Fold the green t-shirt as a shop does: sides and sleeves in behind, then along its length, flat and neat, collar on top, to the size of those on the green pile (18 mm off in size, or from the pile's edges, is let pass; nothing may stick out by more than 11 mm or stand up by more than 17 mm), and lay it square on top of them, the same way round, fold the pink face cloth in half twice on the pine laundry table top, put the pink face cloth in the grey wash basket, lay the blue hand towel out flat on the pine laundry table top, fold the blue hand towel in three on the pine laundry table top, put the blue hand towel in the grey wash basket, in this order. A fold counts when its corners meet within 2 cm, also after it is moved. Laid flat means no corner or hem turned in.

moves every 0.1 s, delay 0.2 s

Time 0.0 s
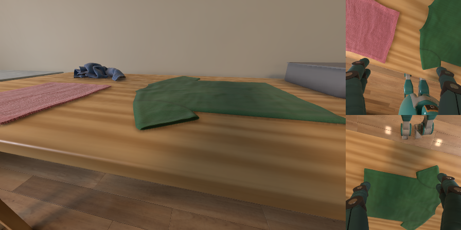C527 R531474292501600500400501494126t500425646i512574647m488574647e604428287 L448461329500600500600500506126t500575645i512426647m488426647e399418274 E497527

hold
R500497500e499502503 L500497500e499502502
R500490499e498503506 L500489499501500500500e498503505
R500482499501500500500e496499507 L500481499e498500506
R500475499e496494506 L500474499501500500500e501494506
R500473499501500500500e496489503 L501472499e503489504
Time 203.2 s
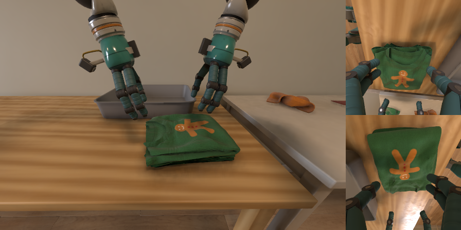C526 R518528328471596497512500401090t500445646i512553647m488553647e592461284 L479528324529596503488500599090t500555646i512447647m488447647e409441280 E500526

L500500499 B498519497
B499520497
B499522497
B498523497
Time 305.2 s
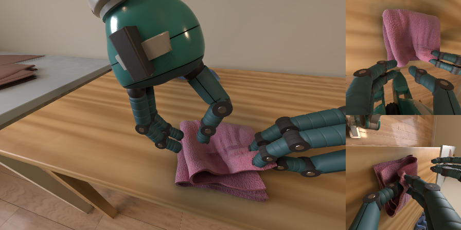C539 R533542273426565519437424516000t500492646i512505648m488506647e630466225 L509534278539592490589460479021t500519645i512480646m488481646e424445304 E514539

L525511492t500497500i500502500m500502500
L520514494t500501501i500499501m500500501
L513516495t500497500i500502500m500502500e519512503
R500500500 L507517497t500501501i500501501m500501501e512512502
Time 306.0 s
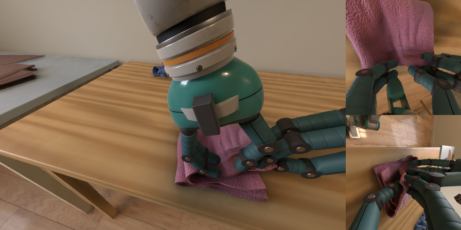C539 R533542273426565519437424516000t500492646i512505648m488506647e630466225 L521545274539591490589459478019t500518645i512482647m488482647e438456307 E514539

hold
hold
L500500500t500501500
hold
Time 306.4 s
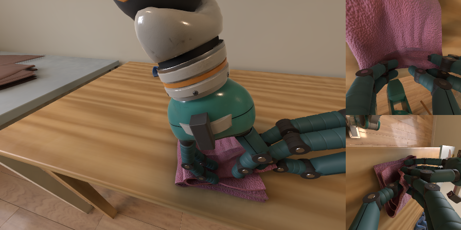C539 R533542273426565519437424516000t500491646i512505648m488506647e630466225 L521547274540591490588459478019t500519645i512482646m488482647e438458307 E514539

L498500500
L496500501t500502500
L492501502t500501500
L490501502
L489501502t500499500
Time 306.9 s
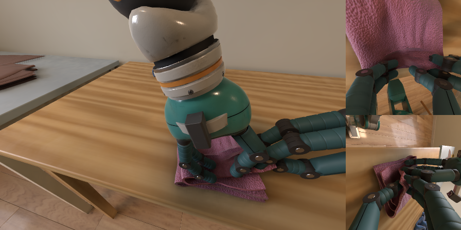C539 R533542273426564519437424516000t500491646i512505648m488506647e630466225 L519547274540591490588459478021t500520646i512482646m488482647e436458307 E514539

L489501502
L489501502
L489501503
L490501502
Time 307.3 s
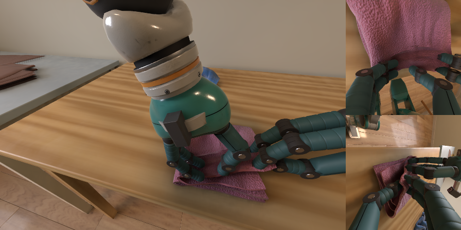C539 R533542273426565519437424516000t500491646i512505648m488506647e630466225 L514548275539591490589459478020t500519645i512482646m488483647e431458307 E514539

L490501502
L492501502e494496499
L494501501m500499499
hold
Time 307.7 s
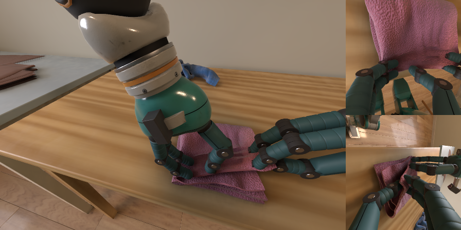C539 R533542273426565519437424516000t500491646i512505648m488506647e630466225 L510548276540591490589459478019t500519645i512482646m488483647e427457306 E514539

L499500500
Lm500498500
Li500499501
Lm500499501
L499501500
L498503500
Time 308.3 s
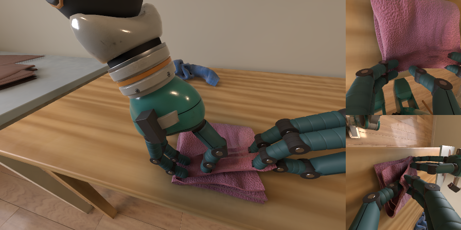C539 R533542273426565519437424516000t500491646i512505648m488506647e630466225 L509548276539591490589459478020t500519645i512483647m488482646e427456306 E514539

L497504500i500498500
L498504500
hold
L499501500i500496501
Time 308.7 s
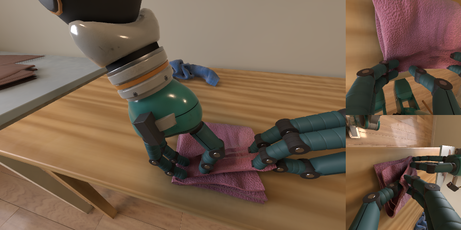C539 R533542273426565519437424516000t500492646i512505648m488506647e630466226 L509549276539591490588459478018t500519645i512484646m488483646e426458306 E514539

hold
L499501500i500495502
Lm500497501
R500500498500500501500 Li500494502
R500501497500500502500
R500503495500500502500 Lm500496501
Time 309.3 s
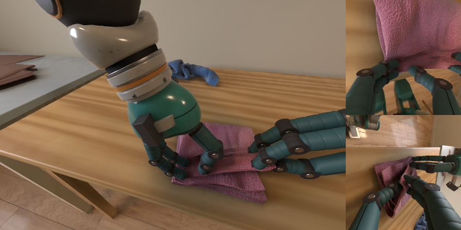C539 R533542273425564519438423516000t500492646i512505648m488506647e630466225 L508550276539591490588459477019t500519645i512483646m488483646e426458306 E514539

R500504494501500503500
R499505494501500503500 Li500494501
R499505495501500503500 Lm500496501
R499506495501500503500
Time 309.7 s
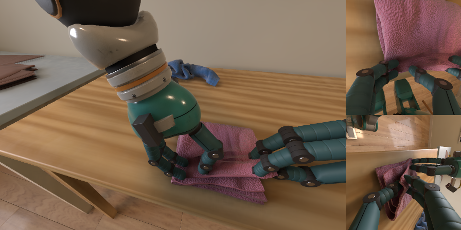C539 R533544270423560520441420515000t500492646i512505648m488506647e631470222 L508550276539591490589459477020t500519645i512482647m488482647e426458306 E514539

R499508494
R499507495500500501500
R499505497500500501500
R500503499500500501500 Li500496502
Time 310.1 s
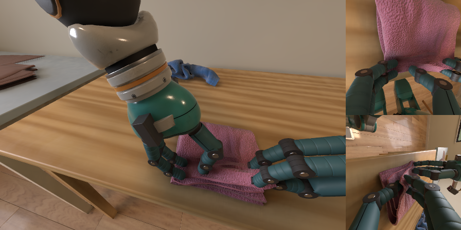C539 R532547268421558520444419514000t500492646i512505648m488506647e631474220 L508550276539591490589459478021t500519645i512481646m488482647e426458306 E514539

hold
hold
hold
R499500500t500510496i500492496m500493497 Li500497501
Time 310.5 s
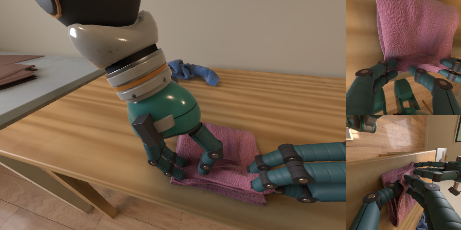C539 R532547268421557520444418514000t500492646i512505648m488506647e631475219 L508549276539591490589459478021t500519645i512481647m488482647e426458306 E514539

Rt500501498i500501498m500501499
R498499501t500491499i500511499m500511499 Lm500498501
R498499501t500487499i500514499m500513499
R498499500t500487500i500515500m500514500
R498499500t500493500i500508500m500508500
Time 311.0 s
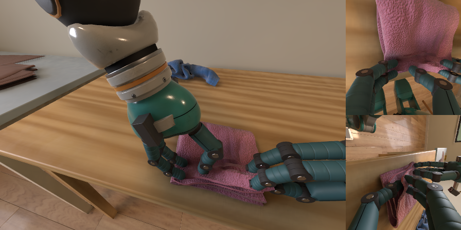C539 R531547268421557520444418514010t500486645i512512647m488513646e631475220 L508549276539591490589459478020t500519645i512481647m488482647e426458306 E514539

R498498501m500503500 Li500497500
R499498501
R499498500 Li500498500
hold
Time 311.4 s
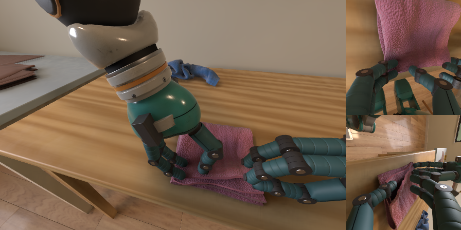C539 R531546268421557520444418514024t500479645i512520647m488520646e631474221 L508549276539591490589459478020t500519645i512481646m488482647e426458306 E514539

R502500499
R506500499
R509501498 Lm500498500
R510501497
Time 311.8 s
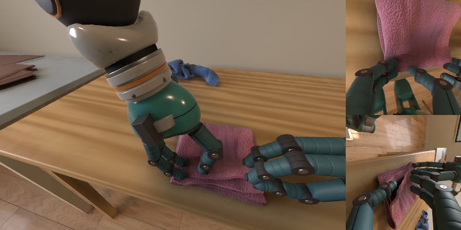C539 R532546268421558520444418514024t500479645i512520647m488520646e631474219 L508550276539591490589459478020t500519645i512482646m488482647e426458306 E514539

R510501497 Li500498501
R511501498
R509501498
R507501498
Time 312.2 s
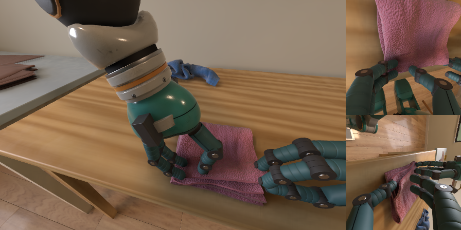C539 R537546267421557520444418514024t500479645i512520647m488520646e633475214 L508550276539591490589459478020t500519645i512482646m488482646e426458306 E514539

R504501499
hold
Lm500498501
hold
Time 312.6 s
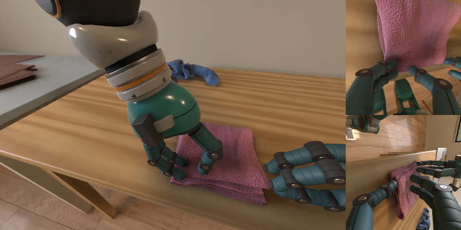C539 R538547266421557520444418514024t500479645i512520647m488520646e633475212 L508550276539591490589459478020t500519645i512482646m488482646e426458306 E514539

hold
R500501503
R501502506
R502503509e499501506 Li500498501m500497501
R502503510
R499502508
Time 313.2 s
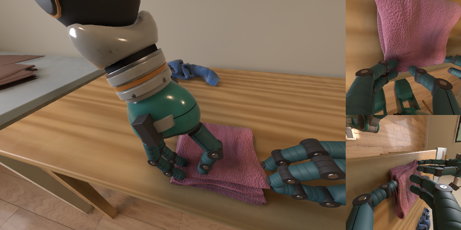C539 R539547269421557520444418514024t500479645i512520647m488520646e633476213 L508550276539591490589459478020t500519645i512482647m488482646e426458306 E514539

R497501505
R494500503 Li500498501
R491499503
R488500503
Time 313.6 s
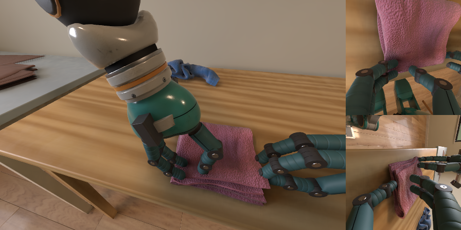C539 R537548271421557520444418514024t500479645i512520647m488520646e632477216 L508549276539591490589459478020t500519645i512482647m488482647e426458306 E514539

R487500503
R489500503
R492499503
R495500501
